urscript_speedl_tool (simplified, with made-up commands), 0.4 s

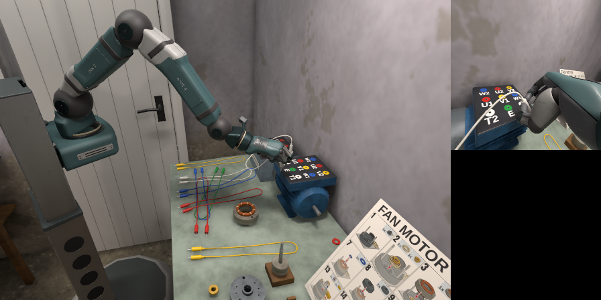R 173 458 725, 54 81 22, 73 -32 -61, 1, tips 18 35 107, 18 57 108, 7 45 63. Base. Camera 657, -2 49 87, 100 3 0

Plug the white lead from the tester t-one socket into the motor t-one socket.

speedl(in_tool([0.015, 0.063, 0.002, -0.13, 0.47, 0.49]), a=5)
rq_move(255)
set_thumb([0.000, 0.000, 0.000])
set_index([0.000, 0.000, 0.000])
set_middle([0.000, 0.000, 0.000])
set_base([0.000, 0.000, 0.000])
